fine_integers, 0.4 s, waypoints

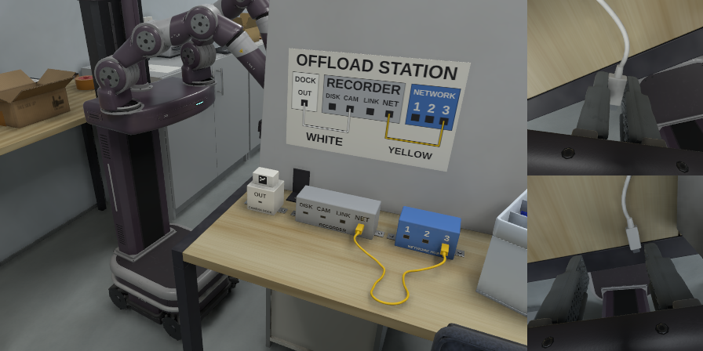R 483 8 58, -10 0 -100, 10 -100 -1, 56. L 444 178 62, 7 0 -100, -47 -88 -4, 16. Base. Camera 1089 -1030 588, -47 76 -44, 85 52 0
48301,765,5843,-31338,-1510,1550,5558,44379,17820,6241,-30290,7519,-1118,1581,0,0,0

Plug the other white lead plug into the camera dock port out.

48688,283,1299,-31380,-1583,1434,5600,44408,17805,6227,-30288,7519,-1111,42,-1,9,-1
